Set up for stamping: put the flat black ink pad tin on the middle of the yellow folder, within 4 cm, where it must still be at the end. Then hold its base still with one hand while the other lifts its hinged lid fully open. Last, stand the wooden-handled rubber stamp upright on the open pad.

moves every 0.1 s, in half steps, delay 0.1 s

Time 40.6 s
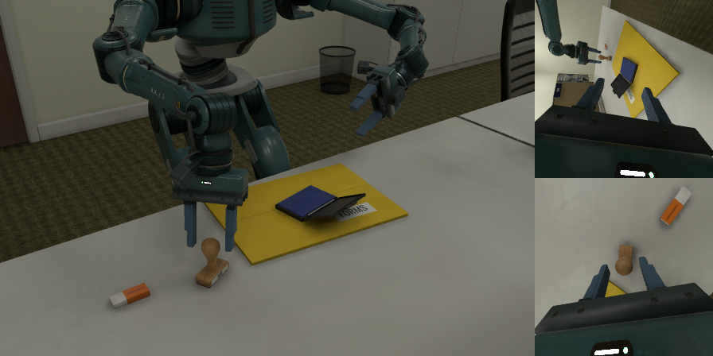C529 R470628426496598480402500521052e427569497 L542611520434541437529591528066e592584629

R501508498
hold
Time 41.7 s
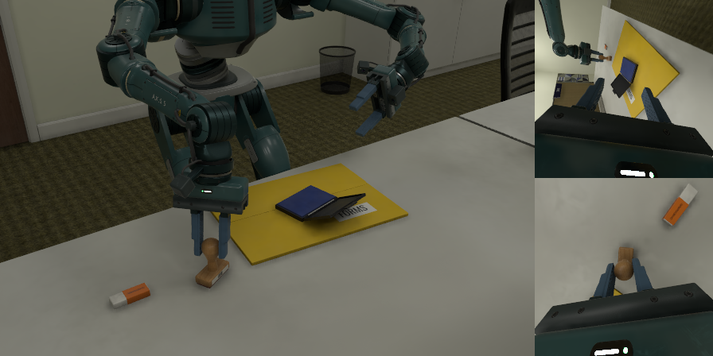C529 R470630426496598480402500521030e427569497 L542611520434541437529591528066e592584629

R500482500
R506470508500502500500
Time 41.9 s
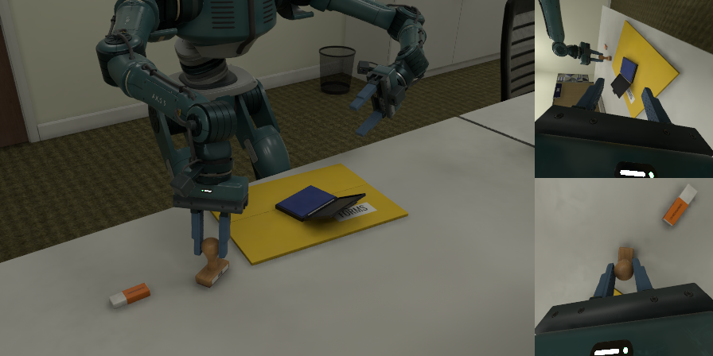C529 R470628426496598480402500520030e427569497 L542611520434541437529591528066e592584629

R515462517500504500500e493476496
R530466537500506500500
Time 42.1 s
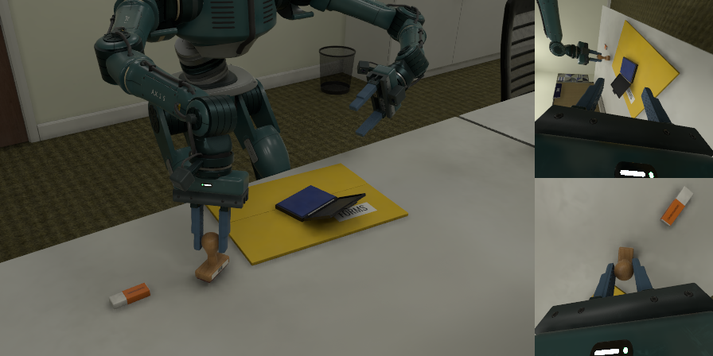C529 R471625427496598480402500522031e426566496 L542611520434541437529591528066e592584629

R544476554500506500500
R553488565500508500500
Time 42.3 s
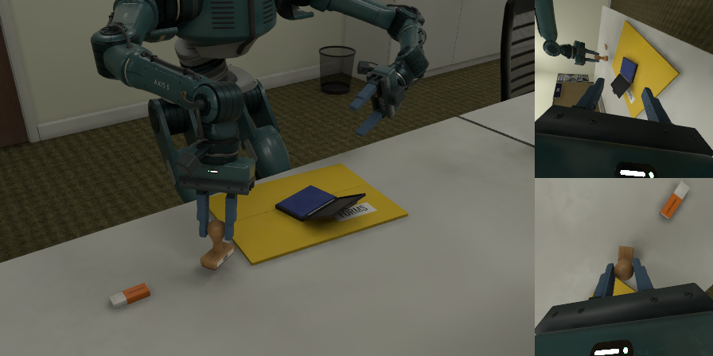C529 R475621432495598479403500524032e425565496 L542611520434541437529591528066e592585629

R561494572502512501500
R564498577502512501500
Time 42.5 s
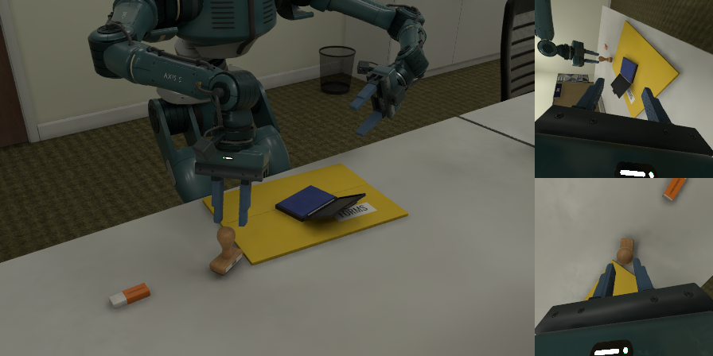C529 R481620440494598479404500527032e426565496 L542611520434541437529591528066e592584629

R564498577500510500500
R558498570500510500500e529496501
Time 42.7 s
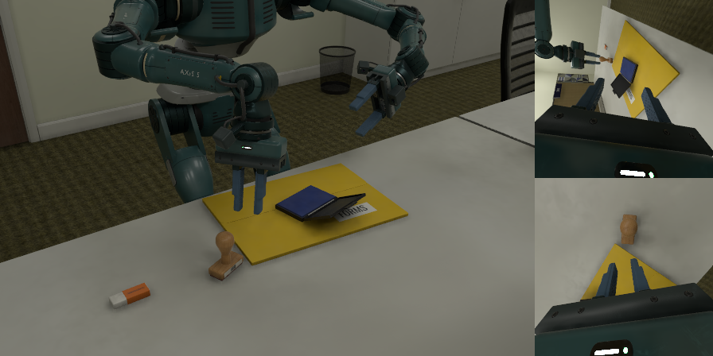C529 R488620448493598480405500532016e428566497 L542611520434541437529591528066e592584629

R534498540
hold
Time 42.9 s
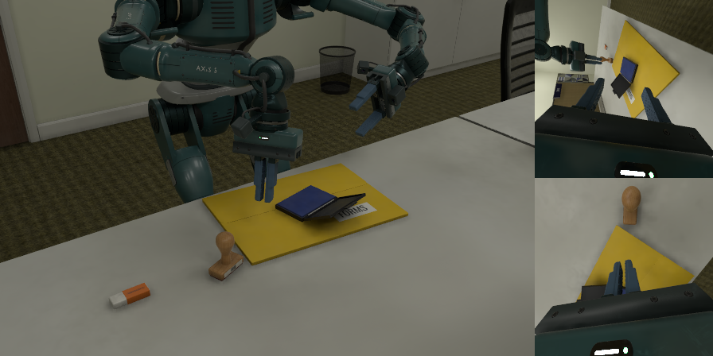C529 R494620455493598480406500535000e431565497 L542611520434541437529591528066e592584629

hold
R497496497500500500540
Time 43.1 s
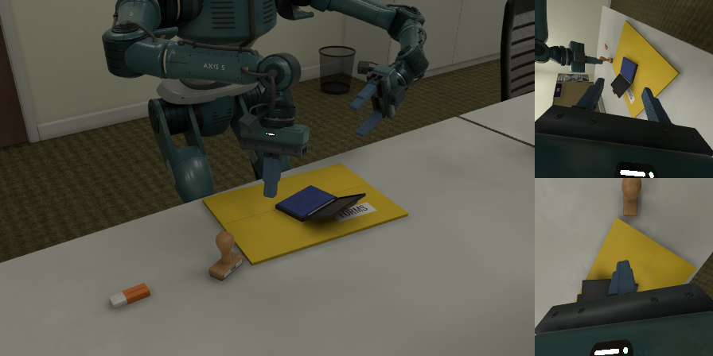C529 R495619455492598480406500535000e431565497 L542611520434541437529591528066e592584629

R492492491500502500540
R481492475500504500540
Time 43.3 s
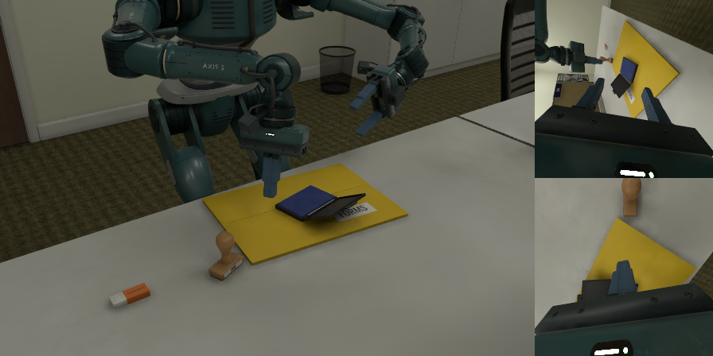C529 R494619455492598480406500535006e430565497 L542611520434541437529591528066e592584629

R469494459500506500540
R455496444500508500540
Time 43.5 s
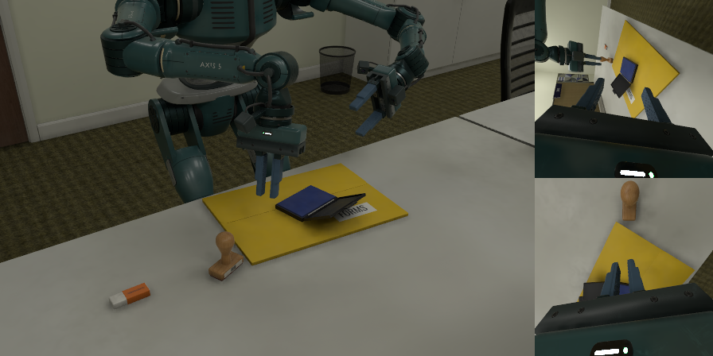C529 R492618452492598480407500537024e429564496 L542611520434541437529591528066e592584629

R446498433500508500534
R447498435500508500500
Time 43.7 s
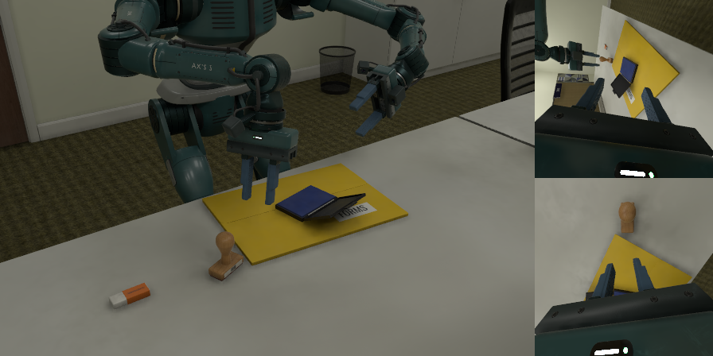C529 R486618445491598481408500540042e428564496 L542611520434541437529591528066e592584629

R453496441500508500500
R468494456500506500500
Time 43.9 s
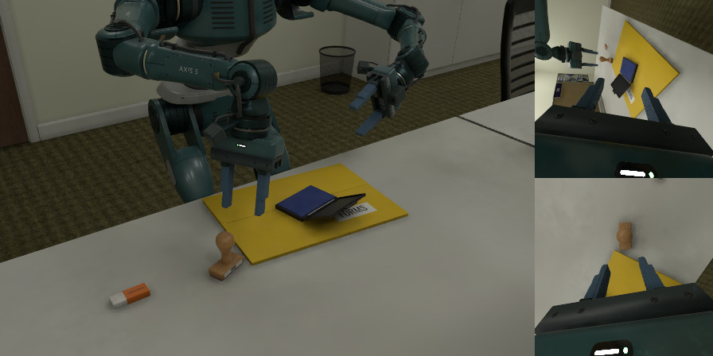C529 R480617438491598481410500543060e428564496 L542611520434541437529591528066e592584629

R481496475
R491498489498502499500
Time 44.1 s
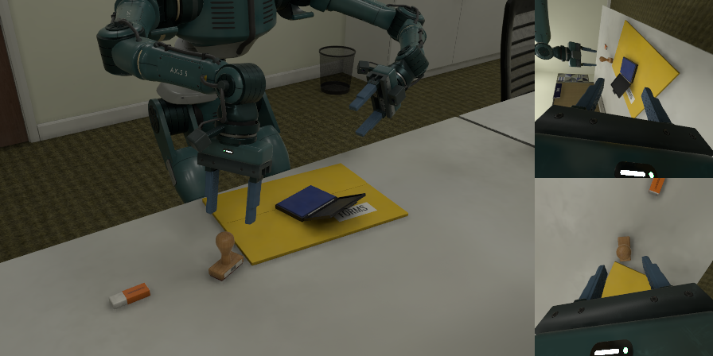C529 R477617434491598482411500545062e429564496 L542611520434541437529591528066e592584629

hold
hold
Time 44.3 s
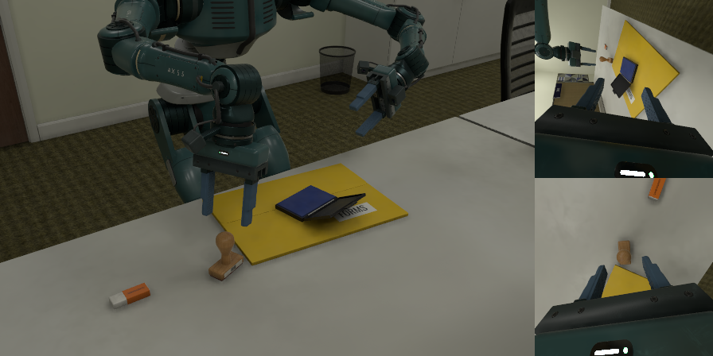C529 R476617433491598481411500545062e429564496 L542611520434541437529591528066e592584629

hold
R498510499
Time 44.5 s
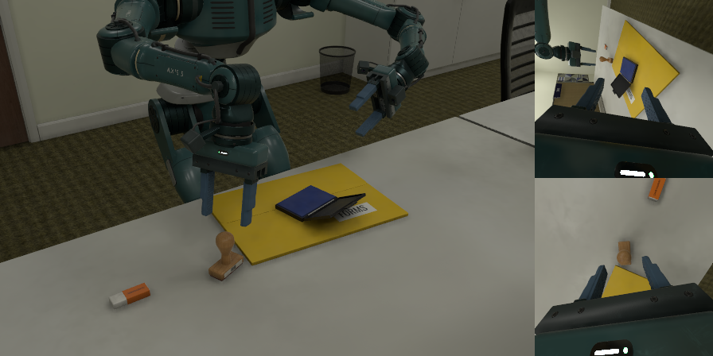C529 R476617433491598481411500545062e429564496 L542611520434541437529591528066e592584629

R499520497500500500490
R499530496
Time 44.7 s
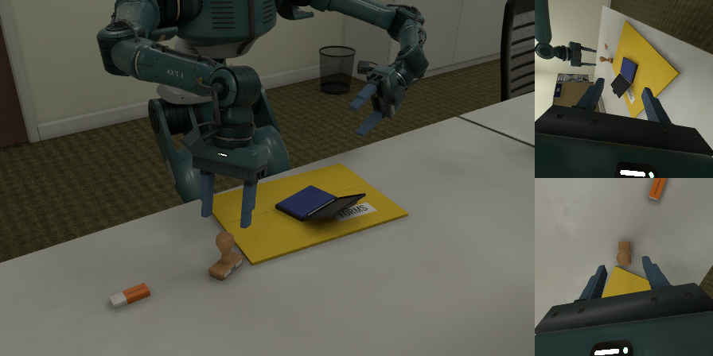C529 R476619432491598481411500546061e429565496 L542611520434541437529591528066e592585629

R500538494
R496540492
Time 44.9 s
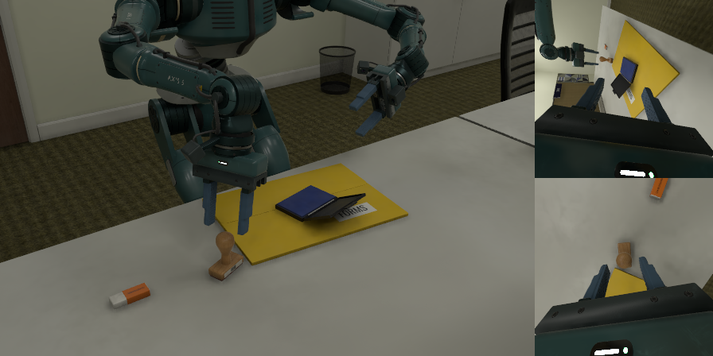C529 R476623432491598481411500545052e430566497 L542611520434541437529591528066e592585629

R495538494
R497526495
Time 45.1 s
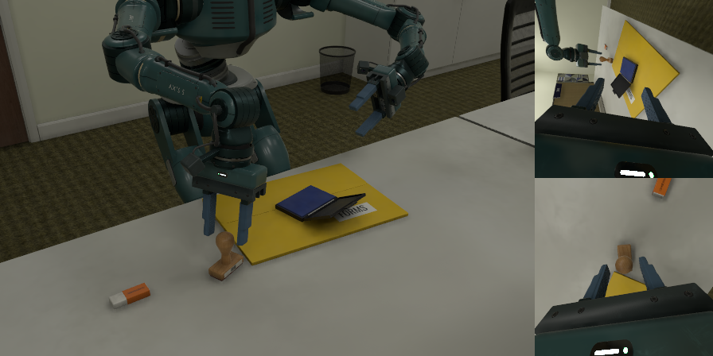C529 R475627431491598481411500546052e431569497 L542611520434541437529591528066e592584629

R499518496
hold
